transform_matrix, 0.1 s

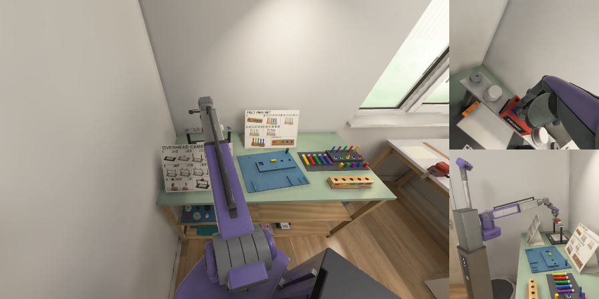R 683 -451 1097, 2 -3 -100, 79 -62 4, 0, tips 15 42 122, 23 54 121, 6 53 123, -8 29 65, -17 30 60. Base. Head -49 44. Camera 11 108 1667, 48 -54 -69, -75 -66 0
matrix: 0.617 0.786 0.020 0.683 0.786 -0.617 -0.035 -0.451 -0.015 0.037 -0.999 1.097; gripper: 0.000; thumb: 0.015 0.042 0.122; index: 0.023 0.054 0.121; middle: 0.006 0.053 0.123; ring: -0.008 0.029 0.065; little: -0.017 0.030 0.060
base: 0.000 0.000 0.000
head: -0.847 0.759

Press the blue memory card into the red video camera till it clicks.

matrix: 0.617 0.787 0.020 0.683 0.787 -0.616 -0.035 -0.450 -0.015 0.037 -0.999 1.093; thumb: 0.015 0.061 0.113; index: 0.021 0.047 0.118; middle: 0.005 0.043 0.118; ring: -0.008 0.028 0.062; little: -0.016 0.030 0.062
